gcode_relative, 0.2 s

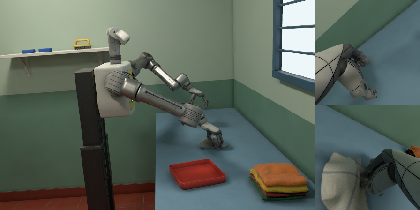R 593 31 816, 1 0 -100, 87 -48 1, 12, tips 17 39 132, 24 65 134, 7 70 135, -11 65 132. L 550 416 963, 0 0 -100, -100 4 0, 73, tips 11 -6 134, 25 -95 136, 7 -95 135, -11 -96 131. Base. Camera 312 -1725 1482, -2 98 -22, 100 1 -7

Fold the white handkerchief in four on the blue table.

T1 G91 G1 X-0.1 Y0.0 Z0.6 A0.0 B0.0 C0.0 S5.3
T1 M100 (thumb) 0.4 2.9 -0.4
T1 M100 (index) 0.4 -2.9 -0.7
T1 M100 (middle) 0.0 -2.2 -0.5
T1 M100 (ring) 0.0 -2.3 0.0
T2 G91 G1 X0.0 Y0.0 Z0.0 A0.0 B0.0 C0.0 S73.4
